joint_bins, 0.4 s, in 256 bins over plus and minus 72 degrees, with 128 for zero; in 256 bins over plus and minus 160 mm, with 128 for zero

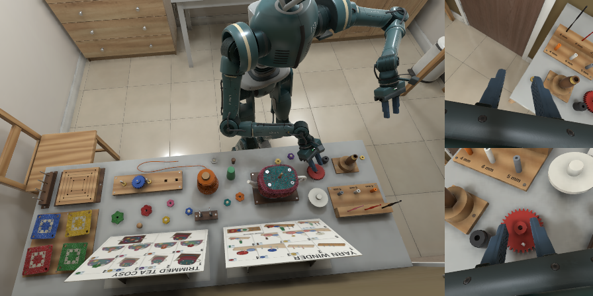R joints 29 21 -56 101 7 -66 -138, 515 -33 60, 67 22 -71, 32 -95 1, 34. L joints 53 73 -58 129 -139 68 60, 485 294 230, 71 1 -71, 1 -100 -1, 40. Torso joints 446. Base. Camera 690 -575 1052, -41 17 -90, 43 90 -2

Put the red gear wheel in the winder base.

127 124 128 116 125 137 127 78 128 128 128 128 128 128 128 92 128 128 128 128
